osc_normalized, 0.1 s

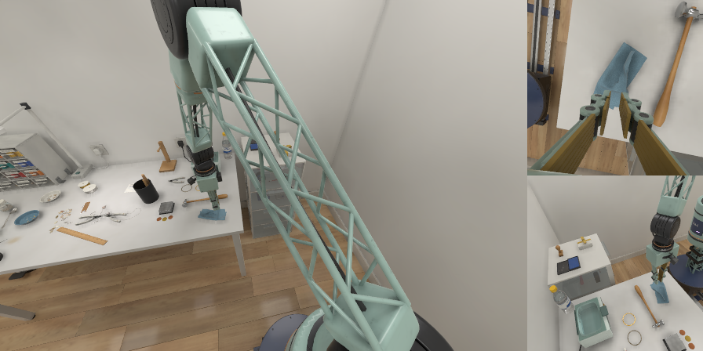R 688 334 84, -1 -1 -100, 100 8 -1, 19. Camera 62 194 829, 73 -14 -67, -19 -98 0

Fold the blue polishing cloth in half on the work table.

[0.032, 0.059, -0.055, -0.006, 0.001, 0.037, 0.79]
